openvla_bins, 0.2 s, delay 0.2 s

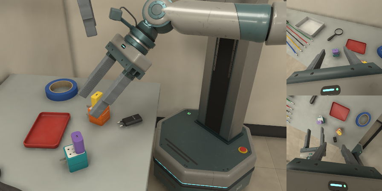R -131 -173 732, 15 84 53, -17 -50 85, 66. L -126 14 694, -64 76 13, -44 -50 74, 80. Camera 588, 0 -83 -56

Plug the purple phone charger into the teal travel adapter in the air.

done
